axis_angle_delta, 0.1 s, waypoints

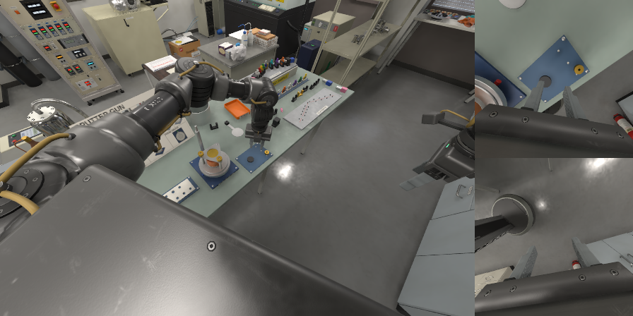R 480 -310 1181, 0 0 -100, 88 -48 0, 69. L 595 146 945, 0 0 -100, 23 -97 0, 38. Base. Camera 116 29 1549, 51 23 -82, 41 -91 0

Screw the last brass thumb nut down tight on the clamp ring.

right position: -0.1 0.0 0.0; rotation: 0.01 -1.00 0.02 0.1
left position: 1.1 -1.1 -1.2; rotation: 0.00 0.00 1.00 11.8
base: 0.0 0.0 0.0
